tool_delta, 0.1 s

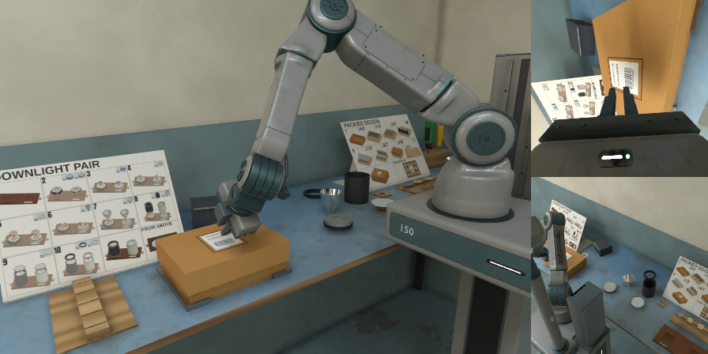R -102 331 775, -40 68 62, 38 74 -56, 13. Base. Camera 469, -1 27 96, 100 3 0

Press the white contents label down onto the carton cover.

R500500500500500500500 B500500500
